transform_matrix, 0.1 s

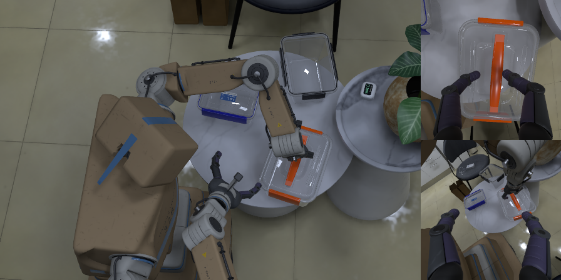R 296 74 411, 24 78 -58, 81 -49 -33, 120, tips 0 -68 147, 0 68 147. L 454 246 158, 7 31 -95, 99 -16 2, 41, tips 0 30 146, 0 -28 147. Camera 368 -532 1945, -9 41 -91, 99 8 -6
right matrix: 0.537 0.810 0.235 0.296 0.395 -0.487 0.779 0.074 0.746 -0.325 -0.581 0.411; gripper: 0.120; thumb: 0.000 -0.068 0.147; index: 0.000 0.068 0.147
left matrix: 0.150 0.986 0.071 0.454 0.936 -0.165 0.310 0.246 0.318 0.019 -0.948 0.158; gripper: 0.041; thumb: 0.000 0.030 0.146; index: 0.000 -0.028 0.147

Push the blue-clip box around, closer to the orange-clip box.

right matrix: 0.661 0.713 0.234 0.294 0.336 -0.560 0.758 0.079 0.671 -0.422 -0.609 0.393; gripper: 0.104; thumb: 0.000 -0.060 0.146; index: 0.000 0.058 0.147
left matrix: 0.093 0.993 0.066 0.444 0.954 -0.108 0.279 0.257 0.285 0.037 -0.958 0.161; gripper: 0.103; thumb: 0.000 0.066 0.146; index: 0.000 -0.066 0.147
